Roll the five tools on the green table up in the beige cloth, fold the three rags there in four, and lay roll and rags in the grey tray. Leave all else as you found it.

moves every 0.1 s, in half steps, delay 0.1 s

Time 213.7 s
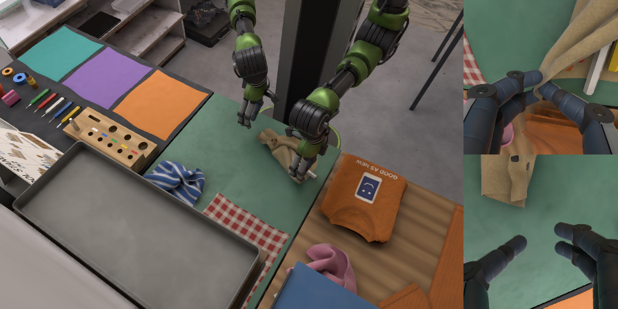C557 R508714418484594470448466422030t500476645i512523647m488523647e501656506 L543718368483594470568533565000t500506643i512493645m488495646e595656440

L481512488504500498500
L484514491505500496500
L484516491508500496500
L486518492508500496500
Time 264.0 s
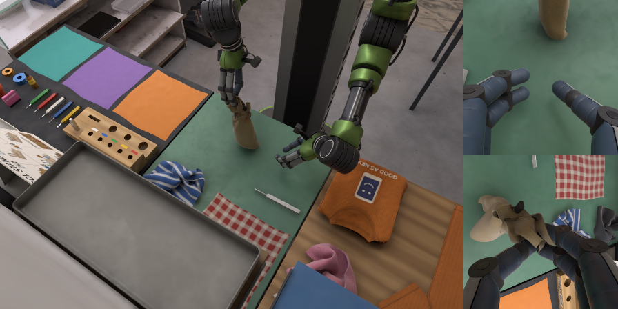C557 R495680409494584445452450428000t500492645i512506648m488502647e504644510 L534720388437574525548512587024t500521645i512480647m488480647e593644432

hold
hold
hold
hold
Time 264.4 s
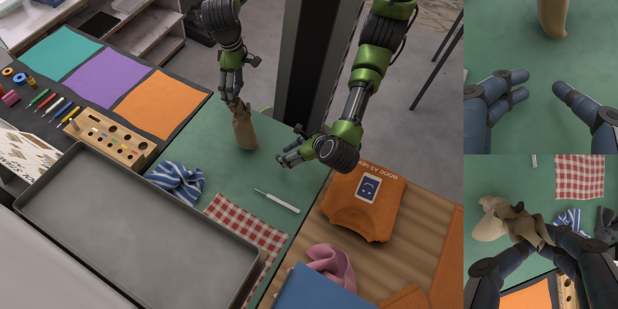C557 R495680409494584446452450428000t500492645i512506648m488502647e504644510 L534720388437574525548512587024t500521645i512480647m488480647e593644432

hold
hold
hold
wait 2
R500490500496500502500
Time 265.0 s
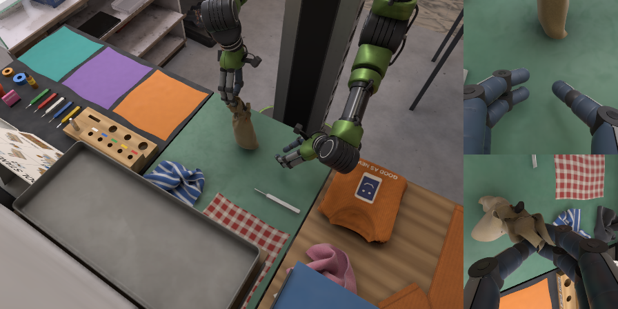C557 R495680409494584446452450428000t500492645i512506648m488502647e504644510 L534720388437574525548512587024t500521645i512480647m488480647e593644432

R498482499493500502500
R498474496492500504500
R498472496492500504500
R498474496
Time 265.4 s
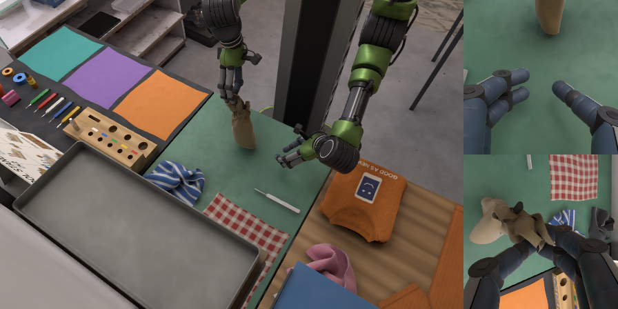C557 R494677408492581442453446430000t500492645i512506648m488502647e504644510 L534720388437574525548512587024t500521645i512480647m488480647e593644432

R498474496495500504500
R496474495495500504500
R498476496495500504500
R498482499496500502500
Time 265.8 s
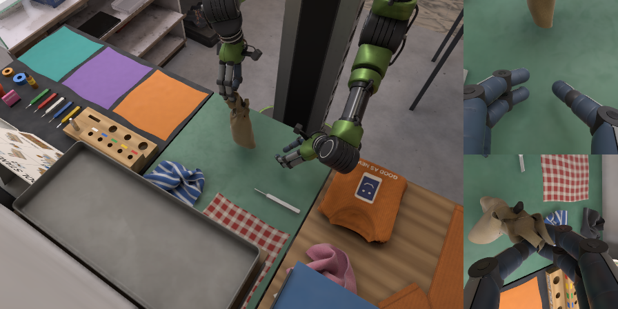C557 R494673407491579440454443432000t500492645i512506648m488502647e504644510 L534720388437574525548512587024t500521645i512480647m488480647e593644432

hold
hold
hold
hold
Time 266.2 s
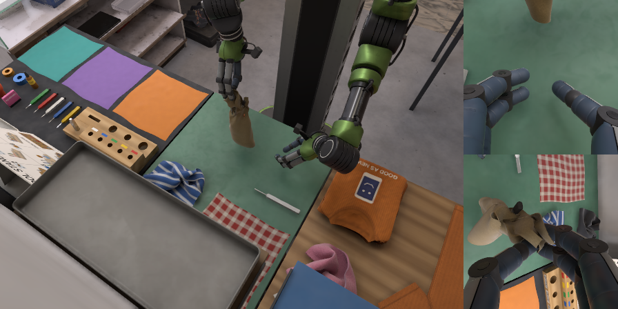C557 R494671407490579439454442432000t500492645i512506648m488502647e504644510 L534720388437574524548512587024t500521645i512480647m488480647e593644432

hold
hold
hold
hold
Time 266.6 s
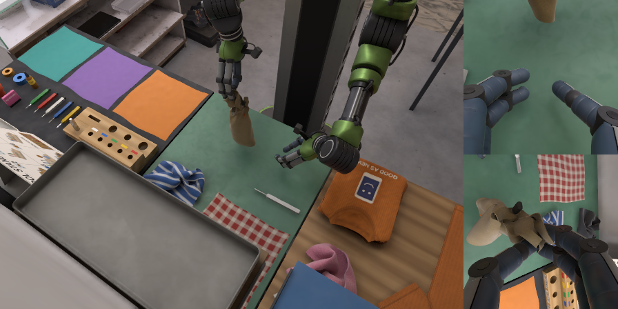C557 R494671407490579439454442432000t500492645i512506648m488502647e504644510 L534720388437574525548512587024t500521645i512480647m488480647e593644432

hold
hold
hold
hold
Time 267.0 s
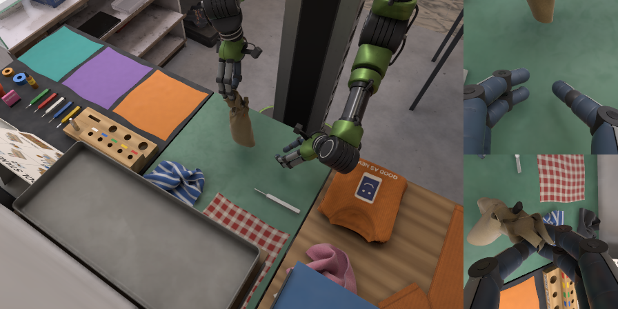C557 R494672407490579439454442432000t500492645i512506648m488502647e504644510 L534720388437574525548512587024t500521645i512480647m488480647e593644432

hold
hold
hold
hold
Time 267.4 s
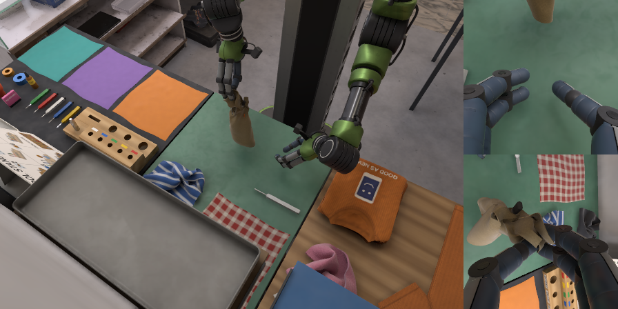C557 R494672407490579439454442432000t500492645i512506648m488502647e504644510 L534720388437574525548512587024t500521645i512480647m488480647e593644432

R502498501498502499500
R507498498499508494500
R511498496500516490500
R515500494501522486500
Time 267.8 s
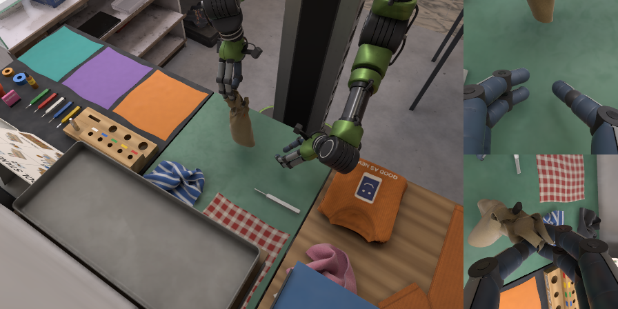C557 R494671406490579439450443434000t500492645i512506648m488502646e504644510 L534720388437574524548512587024t500521645i512480647m488480647e593644432

R516500495500526483500
R515502496499526482500
R515500496499526482500
R514502498500524483500
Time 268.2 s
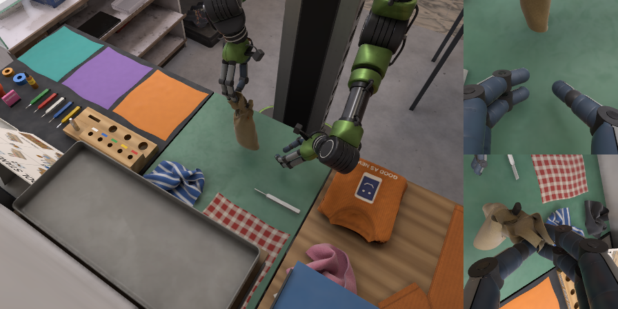C557 R497672405489580441435450443000t500492645i512506648m488502646e504644510 L534720388437574525548512587024t500521645i512480647m488480647e593644432

R512502497500524483500
R510502497500524483500
R510502497499526482500
R508504499499526482500
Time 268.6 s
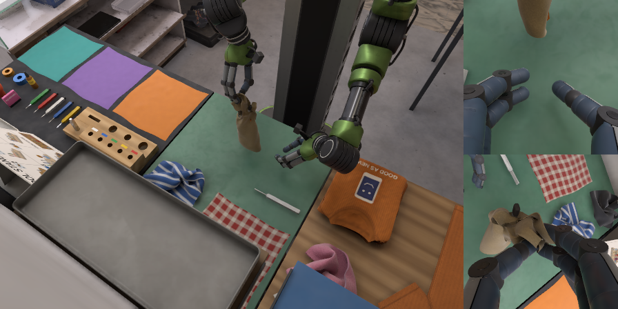C557 R499672404489581443424456452000t500493645i512506648m488502646e504644509 L534720388437574525548512587024t500521645i512480647m488480647e593644432

R507504500499526482500
R506504502502524481500
R506504502502524481500
R504508501502524481500
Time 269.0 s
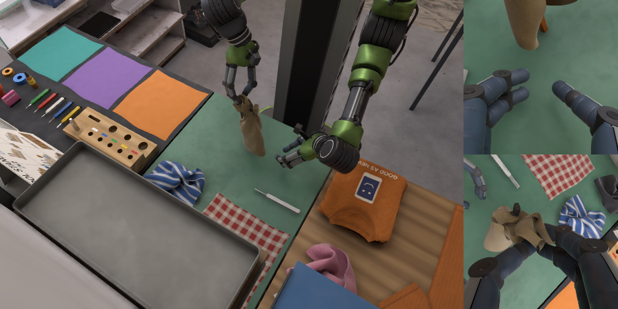C557 R500673404489583446412467466000t500493645i512506648m488502646e504644511 L534720388437574524548512587024t500521645i512480647m488480647e593644432

R504510501500524483500
R503510502500524483500
R505510504502524484500
R505512504503524482500
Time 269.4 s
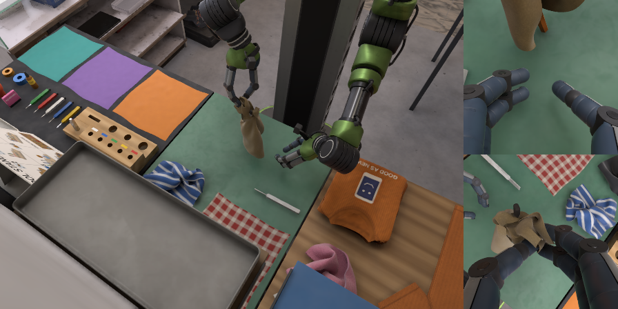C557 R500675404490585448405477480000t500493645i512506648m488502646e505643512 L534720388437574525548512587024t500521645i512480647m488480647e593644432

R505514504503524482500
R503514502502524481500
R500514503500524483500
R494512508502518487500
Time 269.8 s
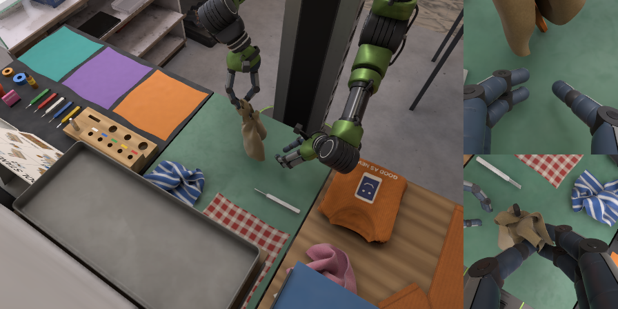C557 R501678404492587451401487493000t500493645i512506648m488502646e505643514 L534720388437574525548512587024t500521645i512480647m488480647e593644432

R485512514504510491500
R470514520506504492500
R458516526506502495500
R447516533506504495500
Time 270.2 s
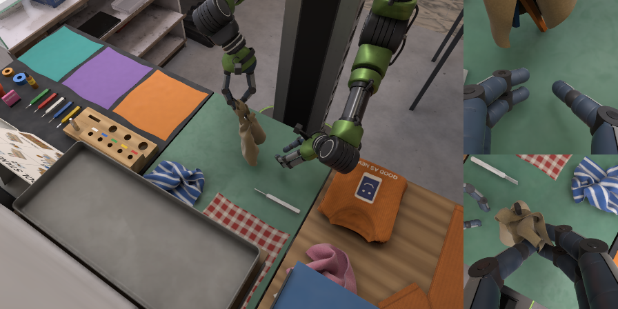C557 R498680406494588454400493498000t500493645i512506648m488502646e506643514 L534720388437574524548512587024t500521645i512480647m488480647e593643432

R442516536508504496500
R441518538508504496500
R443522535508502496500
R449526531508502493500
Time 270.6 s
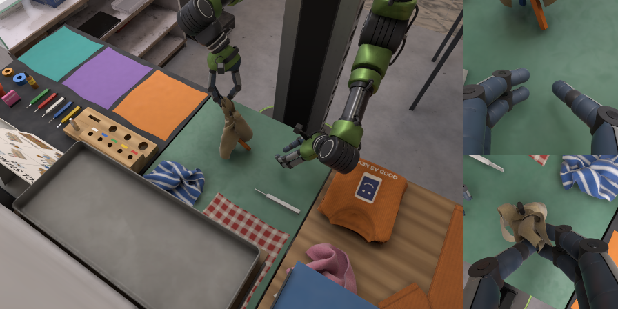C557 R487684413496591458400496500000t500493645i512506648m488502646e510643513 L534720388437574524548512587024t500521645i512480647m488480647e593644432

R451528528508500493500
R454534528508500493500
R457538527506498495500
R459542527506498495500
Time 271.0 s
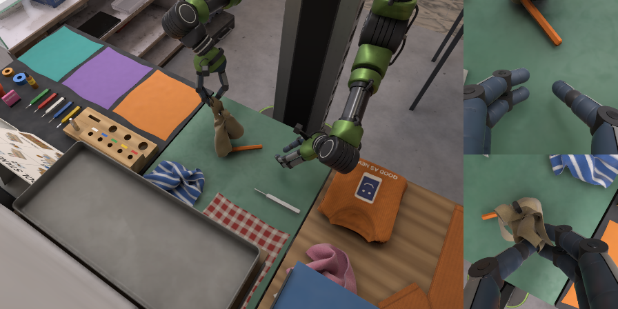C557 R478690418501592462400500499000t500493645i512506648m488502646e510643510 L534720388437574525548512587024t500521645i512480647m488480647e593643432

R461544525506500495500
R462546524506500495500
R464548521506500495500
R469548521508498493500
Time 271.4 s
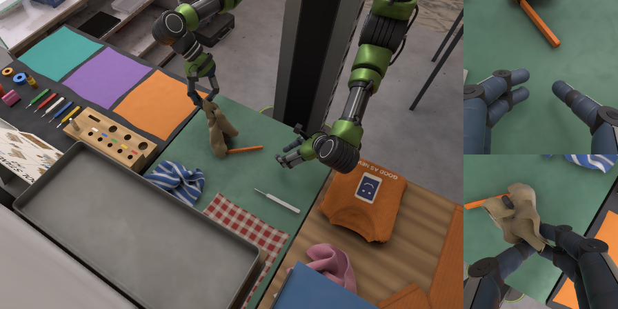C557 R471698422504594465400504499000t500493645i512506648m488502646e509644506 L534720388437574524548512587024t500521645i512480647m488480647e593643432

R471548518508500493500
R474548518508500493500
R475550516505500494500
R477550517505498494500
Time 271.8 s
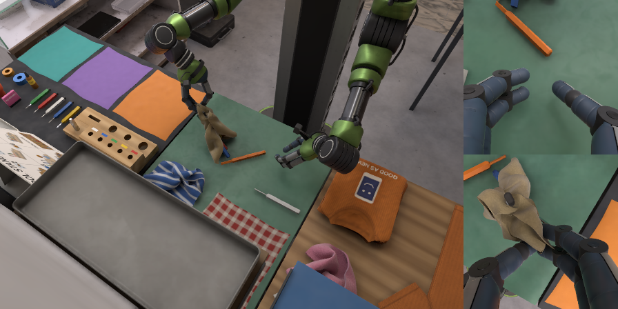C557 R467707425509595469400509499000t500493645i512506648m488502646e506644502 L534720388437574524548512587024t500521645i512480647m488480647e593644432

R478552516505498494500
R480554513506498492500
R483552512506500492500
R488536509
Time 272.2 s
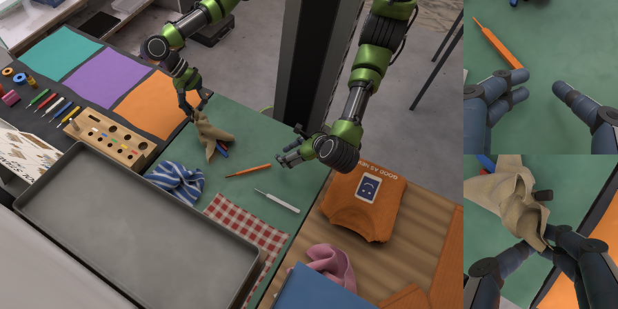C557 R463716427514595472401514498000t500493645i512506648m488502646e501645497 L534720388437574524548512587024t500521645i512480647m488480647e593644432

hold
hold
R502498501
hold
